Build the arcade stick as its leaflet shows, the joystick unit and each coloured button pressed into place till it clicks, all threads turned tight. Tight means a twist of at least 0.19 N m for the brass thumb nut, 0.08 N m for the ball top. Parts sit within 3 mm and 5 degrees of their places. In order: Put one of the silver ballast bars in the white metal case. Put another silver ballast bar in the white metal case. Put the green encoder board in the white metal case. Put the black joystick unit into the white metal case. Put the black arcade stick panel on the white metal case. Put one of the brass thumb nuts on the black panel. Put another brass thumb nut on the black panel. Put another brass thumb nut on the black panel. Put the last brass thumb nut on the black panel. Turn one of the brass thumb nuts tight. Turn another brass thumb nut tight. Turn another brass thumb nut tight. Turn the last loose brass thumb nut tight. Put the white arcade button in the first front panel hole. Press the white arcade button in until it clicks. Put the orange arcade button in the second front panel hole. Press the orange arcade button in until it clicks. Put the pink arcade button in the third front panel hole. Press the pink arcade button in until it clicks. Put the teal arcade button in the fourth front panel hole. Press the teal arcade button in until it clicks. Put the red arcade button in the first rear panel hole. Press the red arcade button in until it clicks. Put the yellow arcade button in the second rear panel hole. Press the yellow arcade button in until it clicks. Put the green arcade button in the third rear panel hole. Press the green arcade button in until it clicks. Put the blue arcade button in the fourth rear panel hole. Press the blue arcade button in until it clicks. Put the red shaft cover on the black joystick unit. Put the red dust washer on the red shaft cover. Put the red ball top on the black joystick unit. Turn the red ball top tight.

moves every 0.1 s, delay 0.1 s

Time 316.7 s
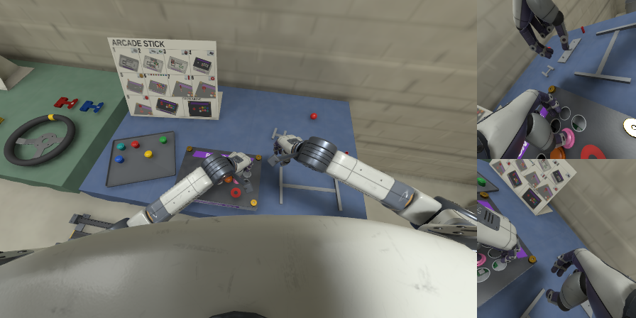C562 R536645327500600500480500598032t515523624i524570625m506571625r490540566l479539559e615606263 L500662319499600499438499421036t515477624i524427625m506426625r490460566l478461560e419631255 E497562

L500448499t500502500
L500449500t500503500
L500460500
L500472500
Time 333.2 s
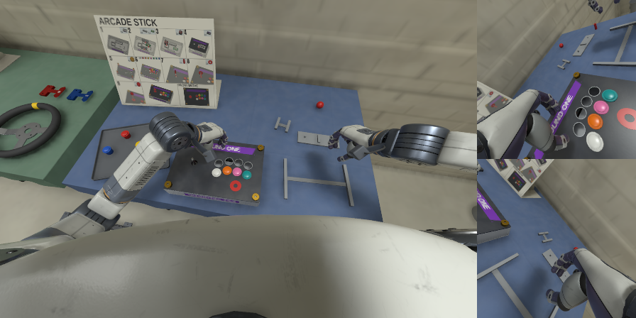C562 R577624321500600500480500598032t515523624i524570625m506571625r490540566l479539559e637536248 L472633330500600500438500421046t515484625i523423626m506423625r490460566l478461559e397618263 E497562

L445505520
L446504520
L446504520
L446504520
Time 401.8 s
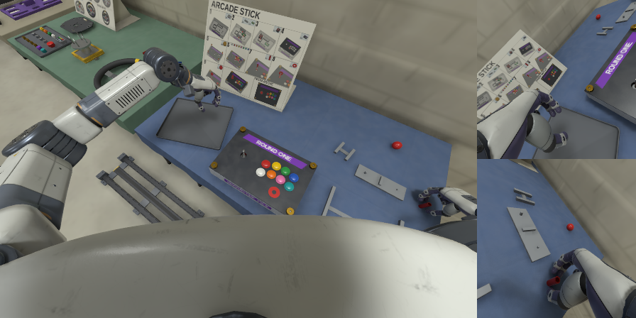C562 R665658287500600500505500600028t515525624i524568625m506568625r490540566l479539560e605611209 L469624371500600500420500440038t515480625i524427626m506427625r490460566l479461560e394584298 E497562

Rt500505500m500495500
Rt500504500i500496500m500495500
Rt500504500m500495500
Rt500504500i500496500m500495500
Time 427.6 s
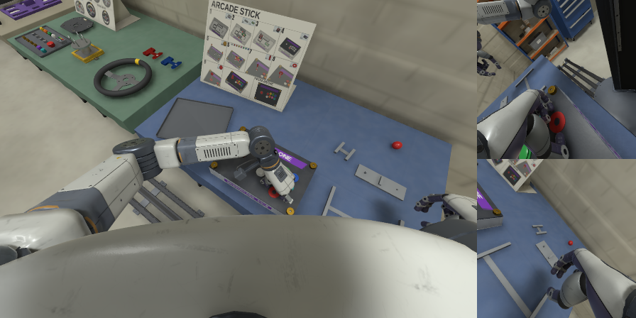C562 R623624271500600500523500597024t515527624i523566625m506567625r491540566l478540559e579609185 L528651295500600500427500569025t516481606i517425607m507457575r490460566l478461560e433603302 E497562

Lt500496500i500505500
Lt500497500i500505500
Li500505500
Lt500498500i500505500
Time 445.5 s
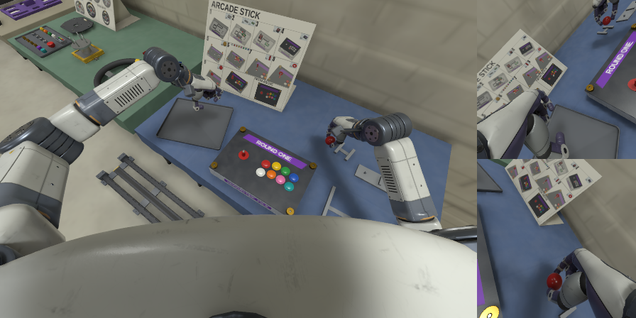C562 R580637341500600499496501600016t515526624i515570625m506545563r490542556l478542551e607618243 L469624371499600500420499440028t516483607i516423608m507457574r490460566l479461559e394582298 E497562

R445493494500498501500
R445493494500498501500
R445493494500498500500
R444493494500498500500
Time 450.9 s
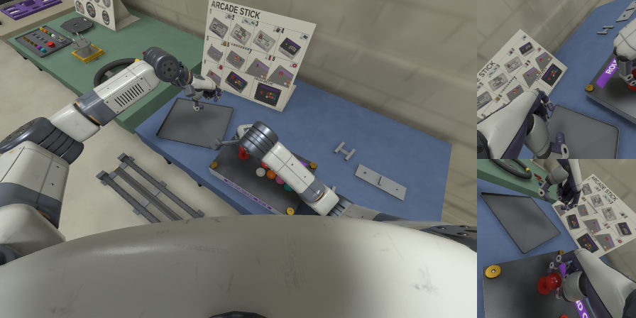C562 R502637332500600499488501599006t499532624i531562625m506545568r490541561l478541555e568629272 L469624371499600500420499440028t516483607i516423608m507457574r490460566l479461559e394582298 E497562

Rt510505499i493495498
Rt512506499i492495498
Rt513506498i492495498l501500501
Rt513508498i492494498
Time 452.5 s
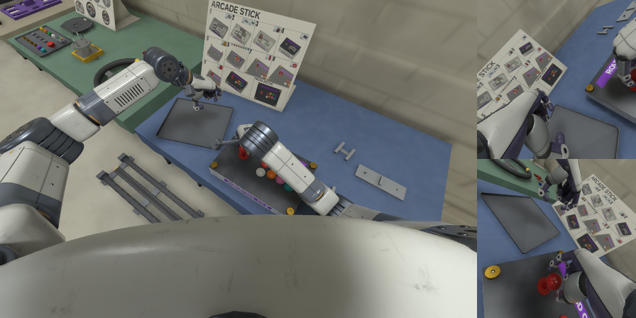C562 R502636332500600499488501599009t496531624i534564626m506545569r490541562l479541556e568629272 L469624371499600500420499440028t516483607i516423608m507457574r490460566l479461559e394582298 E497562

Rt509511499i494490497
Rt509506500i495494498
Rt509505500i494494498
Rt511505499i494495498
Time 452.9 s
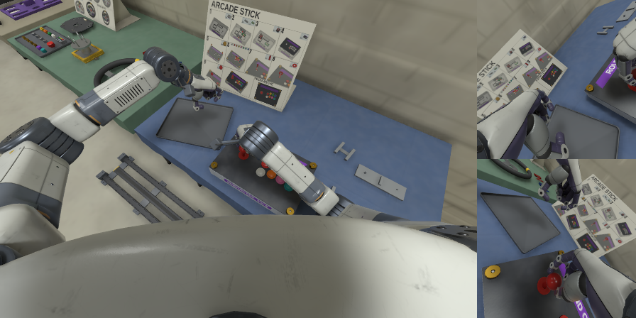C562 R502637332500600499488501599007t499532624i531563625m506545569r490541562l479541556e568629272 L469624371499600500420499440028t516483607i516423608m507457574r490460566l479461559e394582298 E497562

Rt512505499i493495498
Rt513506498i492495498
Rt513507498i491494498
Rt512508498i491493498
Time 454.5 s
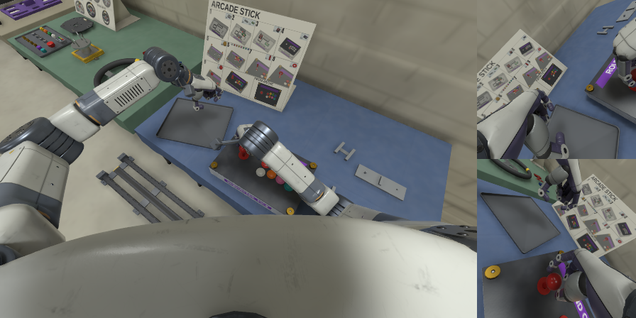C562 R502636332500600499488501599008t496531624i533564625m506545569r490541562l479541556e568629272 L469624371499600500420499440028t516483607i516423608m507457574r490460566l479461559e394582298 E497562

Rt510507500i495493498
Rt509506500i495494498
Rt510505499i494495498
Rt511505499i493495498
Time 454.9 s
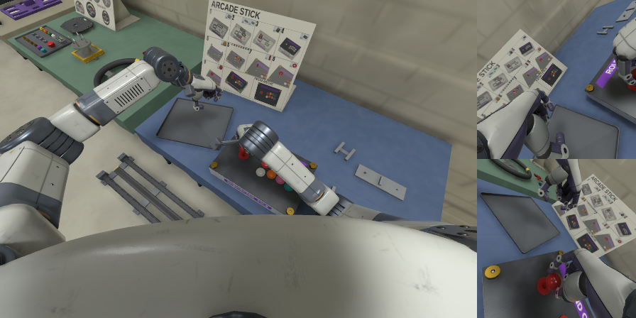C562 R502636332500600499488501599007t499532624i530563625m506545569r490541562l479541556e568629272 L469624371499600500420499440028t516483607i516423608m507457574r490460566l479461559e394582298 E497562

Rt512505499i492495498
Rt513506498i491495498
Rt513508498i491493498
Rt512509497i492492497
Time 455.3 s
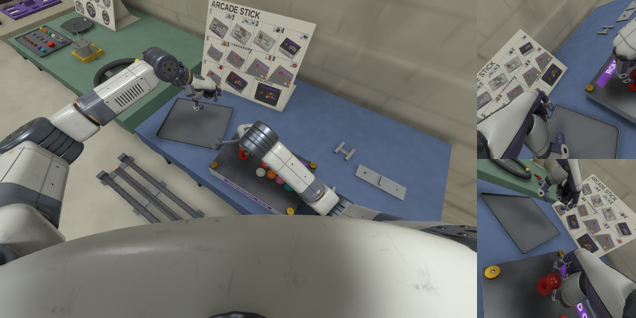C562 R502636332500600499488501599015t509526625i520569626m506545569r490541562l479541556e568629272 L469624371499600500420499440028t516483607i516423608m507457574r490460566l479461559e394582298 E497562

Rt510510497i495491498
Rt505500499i497501500
Rt503497499i499503500
R499500500t502496500i499505500
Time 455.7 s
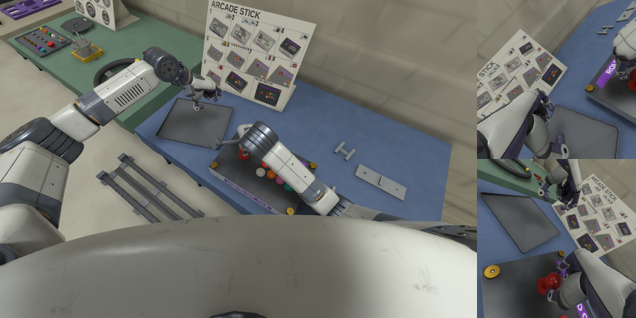C562 R502636332500600499488501599019t516524624i514571626m506545569r490541562l479541556e568629272 L469624371499600500420499440028t516483607i516423608m507457574r490460566l479461559e394582298 E497562

Rt497497500i502503500
Rt489500500i510501500
Rt482505500i517495500
Rt482509500i518492500
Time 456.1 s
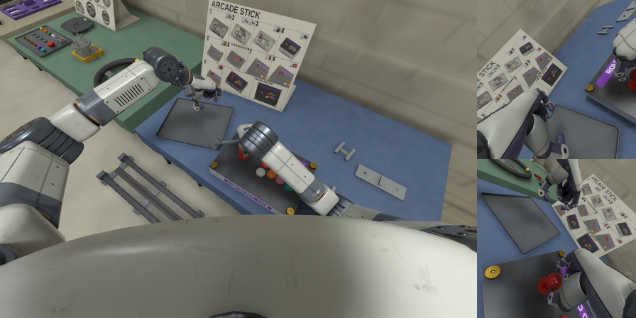C562 R502637332500600499488501599021t506523624i524573626m506545569r490541562l479541556e568629272 L469624371499600500420499440028t516483607i516423608m507457574r490460566l479461559e394582298 E497562

Rt489509500i510491499
Rt499510500i501490499
Rt507511499i495489498
Rt509510499i494490498
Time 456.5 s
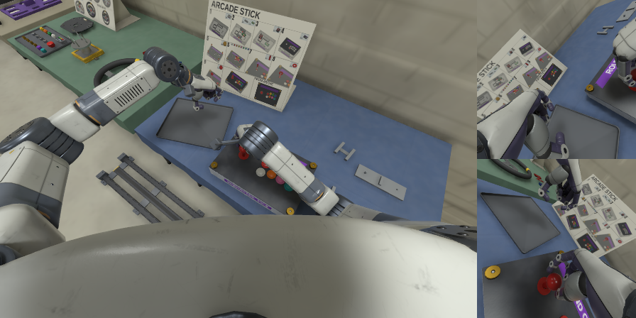C562 R502637332500600499488501599006t496532624i533562625m506545569r490541562l479541556e568629272 L469624371499600500420499440028t516483607i516423608m507457574r490460566l479461559e394582298 E497562

Rt509506500i495494499
Rt509505500i494495498
Rt511505499i494495498
Rt512505499i493495498
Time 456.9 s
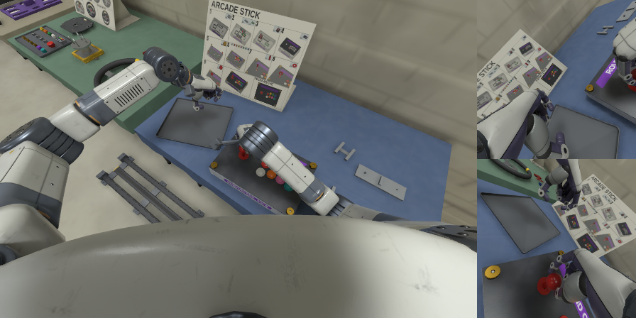C562 R502637332500600499488501599009t500530624i529564626m506545569r490541562l479541556e568629272 L469624371499600500420499440028t516483607i516423608m507457574r490460566l479461559e394582298 E497562

Rt513506498i492495498
Rt513507498i491494498
Rt513509497i492493497
Rt512510497i494492497
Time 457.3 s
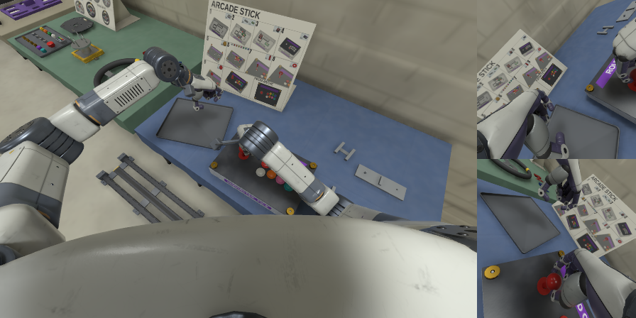C562 R502637332500600499488501599016t510526624i519568626m506545569r490541562l479541556e568629272 L469624371499600500420499440028t516483607i516423608m507457574r490460566l479461559e394582298 E497562

Ri497491498
Rt504499500i497502500
Rt502496500i498505501
Rt500496500i500505500
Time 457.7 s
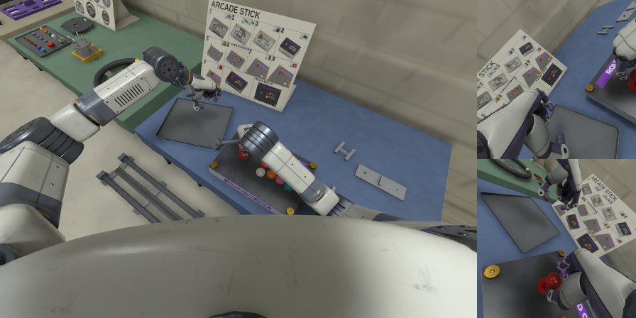C562 R502637332500600499488501599018t516524624i514571626m506545569r490541562l479541556e568629272 L469624371499600500420499440028t516483607i516423608m507457574r490460566l479461559e394582298 E497562

Rt493498500i507502500
Rt484502500i514498500
Rt481508500i518493500
Rt485510500i513491500
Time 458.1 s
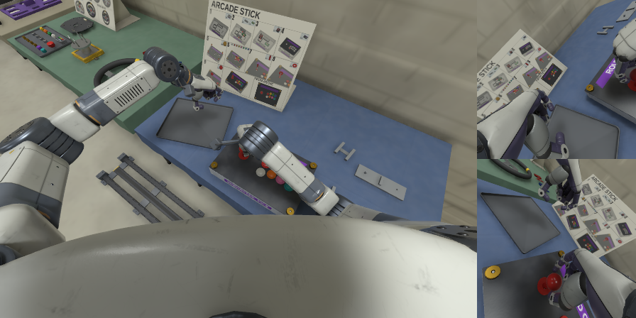C562 R502637332500600499488501599019t502524625i528571626m506545569r490541562l479541556e568629272 L469624371499600500420499440028t516483607i516423608m507457574r490460566l479461559e394582298 E497562

Rt495510500i505491499
Rt504511499i497490498
Rt509511499i494489498
Rt510507500i495493499
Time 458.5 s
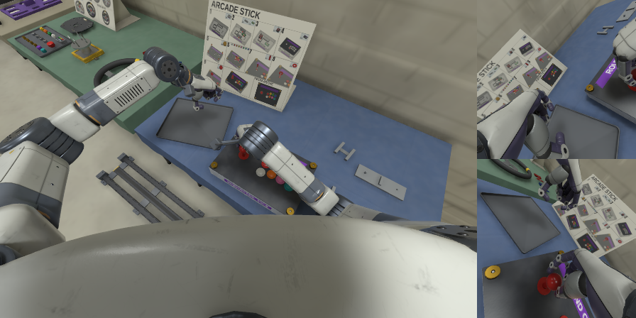C562 R502637332500600499488501599005t497533624i532562625m506545569r490541562l479541556e568629272 L469624371499600500420499440028t516483607i516423608m507457574r490460566l479461559e394582298 E497562

Rt509506500i495494499
Rt510505500i494495498
Rt511505498i493495497
Rt513506498i492495497
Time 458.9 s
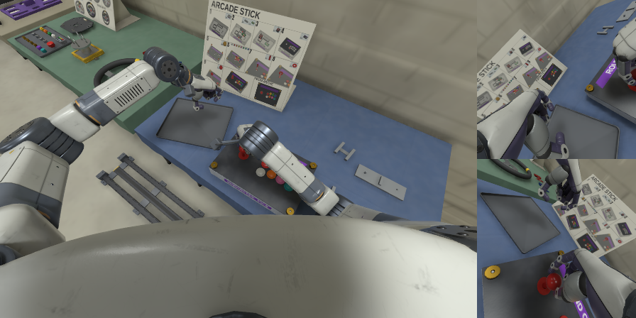C562 R502637332500600499488501599009t500530625i529564626m506545569r490541562l479541556e568629272 L469624371499600500420499440028t516483607i516423608m507457574r490460566l479461559e394582298 E497562

Rt513507497i491495497
Rt513508498i492494498
Rt512510497i493492498
Rt510511497
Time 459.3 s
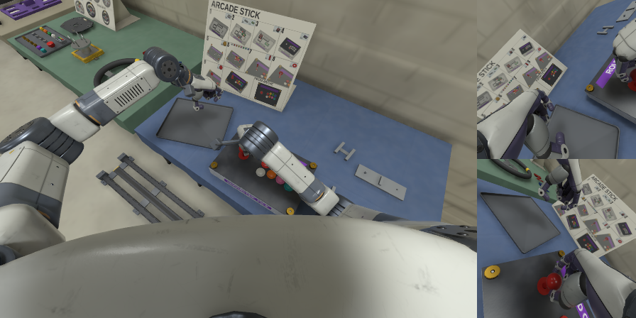C562 R502637332500600499488501599016t512525625i517569625m506545569r490541562l479541556e568629272 L469624371499600500420499440028t516483607i516423608m507457574r490460566l479461559e394582298 E497562

Rt505500499i497501500
Rt503497499i499504500
Rt501496500i499505500
Rt496497500i504503500
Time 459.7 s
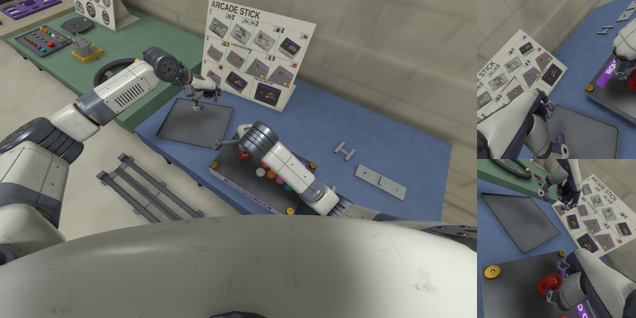C562 R502637332499600499488501599020t517523624i514572625m506545569r490541562l479541556e568629272 L469624371499600500420499440028t516483607i516423608m507457574r490460566l479461559e394582298 E497562

R500501500t487500500i511500500
Rt481506500i517494500
Rt482509500i516491500
Rt491510500i508491500
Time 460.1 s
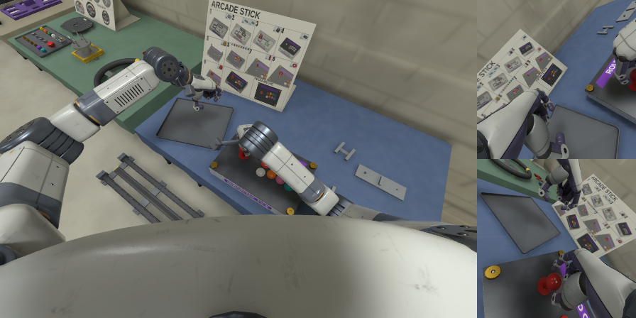C562 R502637332500600499488501599016t498526624i531569626m506545569r490541562l479541556e568629272 L469624371499600500420499440028t516483607i516423608m507457574r490460566l479461559e394582298 E497562

Rt502511500i500490499
Rt508511499i494489498
Rt510507500
Ri495494498
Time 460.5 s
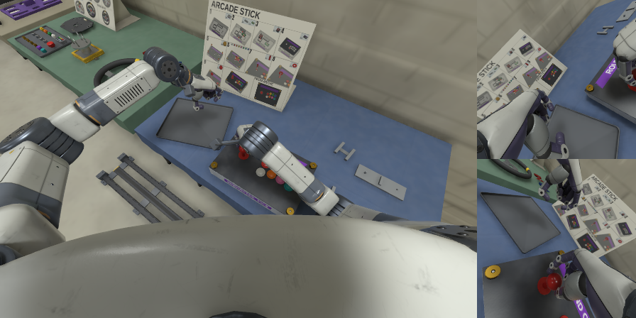C562 R502637332500600499488501599005t497533624i532561625m506545569r490541562l479541556e568629272 L469624371499600500420499440028t516483607i516423608m507457574r490460566l479461559e394582298 E497562

Rt510505500i495495498
Rt511506499i494495498
Rt512506499i492496498
Rt513506498i491495498
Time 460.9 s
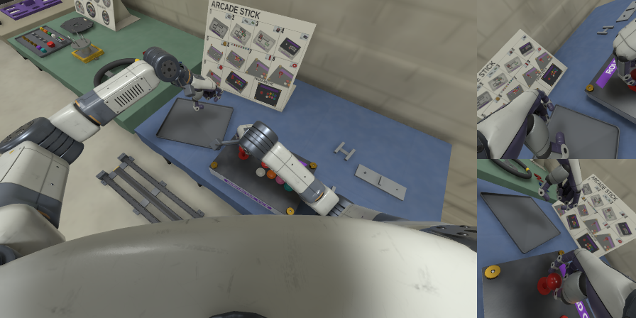C562 R502637332500600499488501599010t501530624i528564626m506545569r490541562l479541556e568629272 L469624371499600500420499440028t516483607i516423608m507457574r490460566l479461559e394582298 E497562

Rt513507497i491494497
Rt512509497i492492498
Rt511510497
Rt506501500i496501500
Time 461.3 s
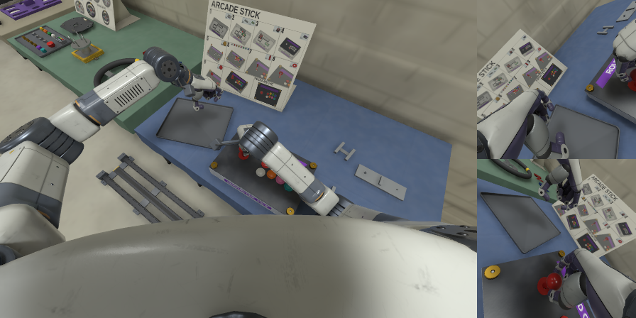C562 R502637332500600499488501599017t514525624i516569626m506545569r490541563l479541556e568629272 L469624371499600500420499440028t516483607i516423608m507457574r490460566l479461559e394582298 E497562

Rt504498500i499503500
Rt502496500i499505500
Rt499497500i501504500
Rt490499500i508501500
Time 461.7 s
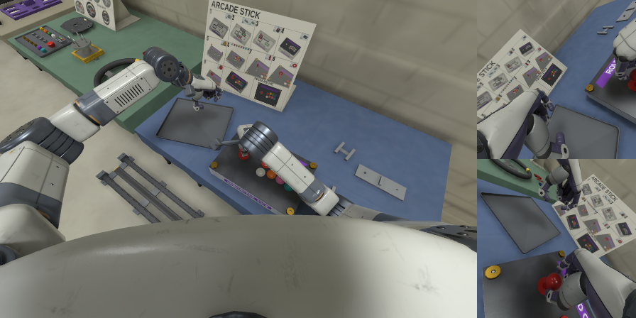C562 R502637332500600499488501599022t517522624i514574626m506545569r490541562l479541556e568629272 L469624371499600500420499440028t516483607i516423608m507457574r490460566l479461559e394582298 E497562

Rt483504500i516496500
Rt481508500i518492500
Rt488509499i512491499
Rt497510499i502491499
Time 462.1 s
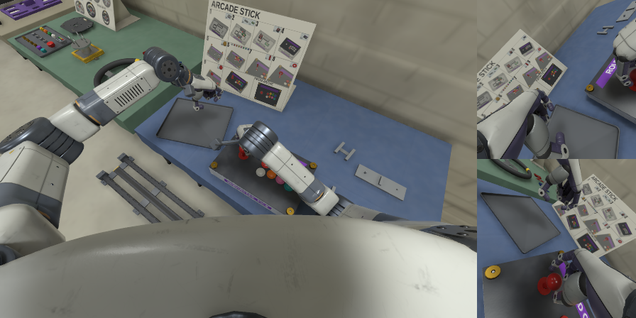C562 R502637332500600499488501599016t498526625i532569626m506545569r490541562l479541556e568629272 L469624371499600500420499440028t516483607i516423608m507457574r490460566l479461559e394582298 E497562

Rt505511499i495490498
Rt508511499i493490498
Rt509507500i495493499
Rt510506500i496494499
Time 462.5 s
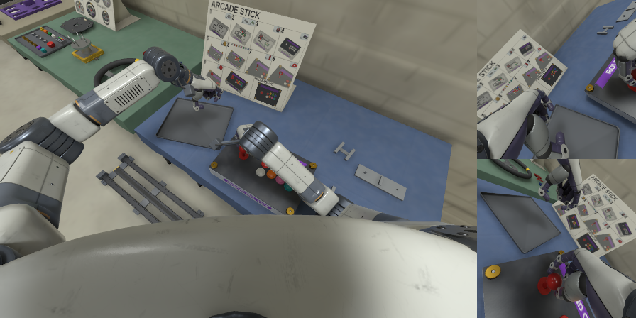C562 R502637332500600499488501599006t498532624i531562625m506545569r490541562l479541556e568629272 L469624371499600500420499440028t516483607i516423608m507457574r490460566l479461559e394582298 E497562

Rt511505500i495495498
Rt512506499i493495498
Rt513506498i492495497
Rt513507497i491494497
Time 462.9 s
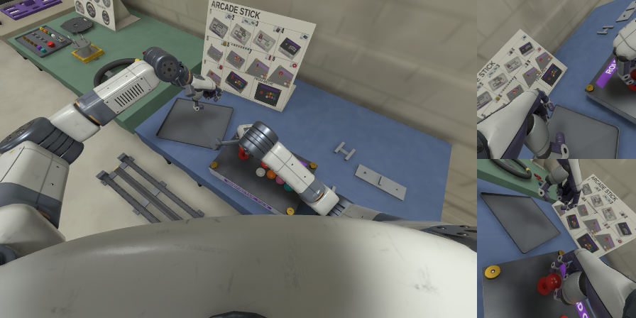C562 R502637332500600499488501599012t504528625i525566626m506545569r490541562l479541556e568629272 L469624371499600500420499440028t516483607i516423608m507457574r490460566l479461559e394582298 E497562

Rt513508497i492493497
Rt512510497i493492498
hold
Rt504500500i497502501
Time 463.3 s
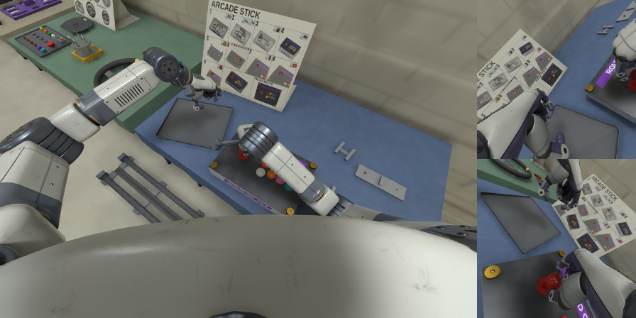C562 R502637332500600499488501599017t515525624i515569625m506545569r490541562l479541556e568629272 L469624371499600500420499440028t516483607i516423608m507457574r490460566l479461559e394582298 E497562

Rt503496500i499505500
Rt501496500
Rt494497500i505503500
Rt486501500i513499500
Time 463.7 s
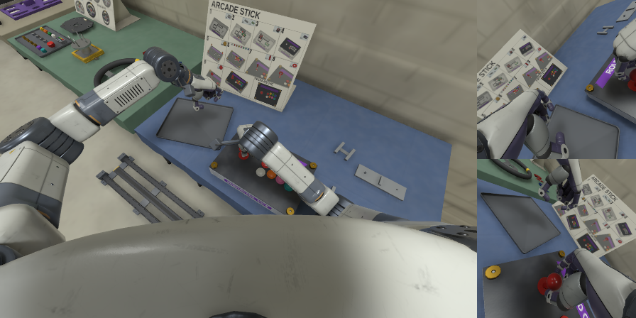C562 R502637332500600499488501599023t516522624i515574626m506545569r490541562l479541556e568629272 L469624371499600500420500440028t516483607i516423608m507457574r490460566l479461559e394582298 E497562

Rt481507500i518493500
Rt484509500i516491500
Rt493510499i506491499
Rt503511499i498490498
